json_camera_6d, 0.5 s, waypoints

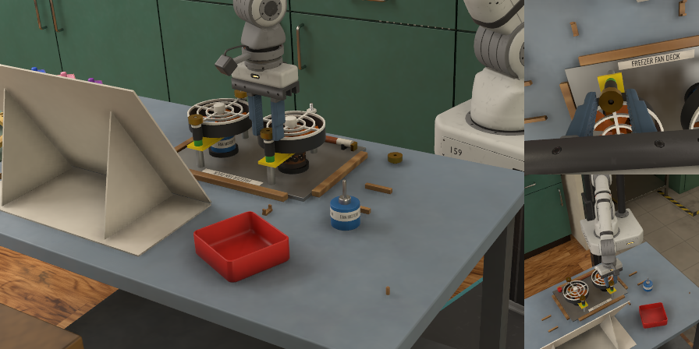R 10 -77 1482, 6 90 44, -78 -23 58, 34. Base. Camera 699, -7 -89 -44
{"arm": {"position": [0.010, -0.077, 1.482], "rotation": [-0.626, 0.378, -0.682, -0.778, -0.234, 0.583], "gripper": 0.034}, "base": [0.000, 0.000, 0.000]}

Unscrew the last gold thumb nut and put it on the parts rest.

{"arm": {"position": [0.010, -0.078, 1.481], "rotation": [-0.622, 0.379, -0.685, -0.780, -0.232, 0.580], "gripper": 0.000}, "base": [0.000, 0.000, 0.000]}
